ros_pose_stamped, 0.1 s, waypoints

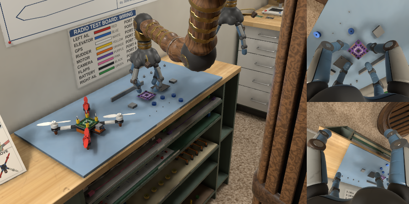R 602 -353 1061, 0 0 -100, 0 100 0, 195, tips 0 -110 179, 109 0 179, 0 109 179, -109 0 179. L 686 44 937, 0 0 -100, -31 95 0, 80, tips 0 50 179, 50 0 179, 0 -50 179, -49 0 179. Base. Camera -449 736 1598, 73 -47 -49, -55 -83 -3
right_pose: {position: {x: 0.6019, y: -0.3534, z: 1.0608}, orientation: {x: 0.000, y: -1.000, z: -0.001, w: 0.001}}
right_gripper: {position: 0.1954}
right_thumb: {thumb_x: 0.0000, thumb_y: -0.1096, thumb_z: 0.1789}
right_index: {index_x: 0.1094, index_y: 0.0000, index_z: 0.1790}
right_middle: {middle_x: 0.0000, middle_y: 0.1094, middle_z: 0.1790}
right_ring: {ring_x: -0.1094, ring_y: 0.0000, ring_z: 0.1790}
left_pose: {position: {x: 0.6857, y: 0.0440, z: 0.9366}, orientation: {x: 0.156, y: -0.988, z: 0.001, w: 0.002}}
left_gripper: {position: 0.0796}
left_thumb: {thumb_x: 0.0000, thumb_y: 0.0496, thumb_z: 0.1787}
left_index: {index_x: 0.0497, index_y: 0.0000, index_z: 0.1789}
left_middle: {middle_x: 0.0000, middle_y: -0.0495, middle_z: 0.1787}
left_ring: {ring_x: -0.0493, ring_y: -0.0002, ring_z: 0.1787}
base: {forward: 0.0000, left: 0.0000, turn_left: 0.000}

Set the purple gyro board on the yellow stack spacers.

right_pose: {position: {x: 0.6020, y: -0.3535, z: 1.0607}, orientation: {x: 0.000, y: -1.000, z: 0.000, w: 0.001}}
left_pose: {position: {x: 0.6869, y: 0.0453, z: 0.9060}, orientation: {x: 0.157, y: -0.988, z: 0.001, w: 0.002}}
left_gripper: {position: 0.0792}
left_thumb: {thumb_x: 0.0000, thumb_y: 0.0497, thumb_z: 0.1787}
left_index: {index_x: 0.0500, index_y: 0.0000, index_z: 0.1787}
left_middle: {middle_x: 0.0000, middle_y: -0.0500, middle_z: 0.1785}
left_ring: {ring_x: -0.0498, ring_y: -0.0002, ring_z: 0.1785}
base: {forward: -0.0001, left: 0.0001, turn_left: 0.000}
